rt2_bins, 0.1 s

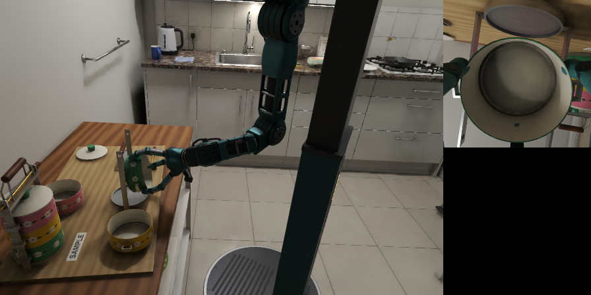R 384 274 118, 80 46 -38, -35 88 32, 115, tips 0 -69 153, 57 33 153, -55 32 154. Base. Camera -197 875 652, 40 -79 -48, -88 -47 5

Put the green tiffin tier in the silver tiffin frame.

0 128 128 135 128 128 128 82 128 128 128 128 128 128 128 128 128 128 128 128
